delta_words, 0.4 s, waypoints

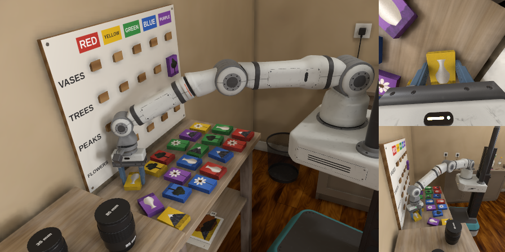R -259 659 844, -1 100 -7, -100 0 7, 57. Camera 1436, -4 47 88, 100 9 0

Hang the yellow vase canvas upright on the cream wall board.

R up 15 tipnear 3 close 2
